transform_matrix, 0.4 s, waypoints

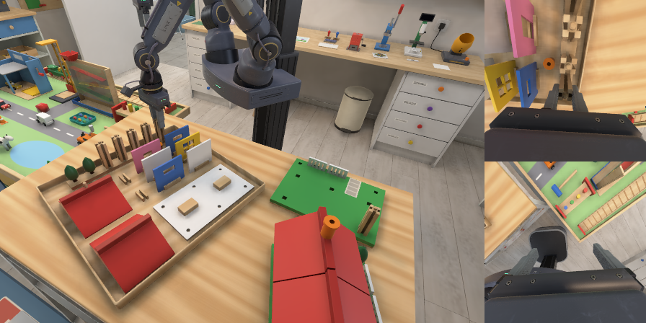R 373 -243 1049, 0 0 -100, 0 -100 0, 110. L 474 204 853, 0 0 -100, 31 -95 0, 24. Base. Camera 620 1011 1345, -40 -65 -65, -87 49 4
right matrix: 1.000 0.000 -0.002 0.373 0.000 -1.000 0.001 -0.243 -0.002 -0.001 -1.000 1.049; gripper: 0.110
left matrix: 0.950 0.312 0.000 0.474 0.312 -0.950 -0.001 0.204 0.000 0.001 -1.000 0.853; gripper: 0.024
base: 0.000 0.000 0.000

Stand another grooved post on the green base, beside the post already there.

right matrix: 1.000 0.000 -0.001 0.373 0.000 -1.000 0.001 -0.243 -0.001 -0.001 -1.000 1.049
left matrix: 0.947 0.322 0.000 0.464 0.322 -0.947 0.000 0.223 0.000 0.000 -1.000 0.917; gripper: 0.000
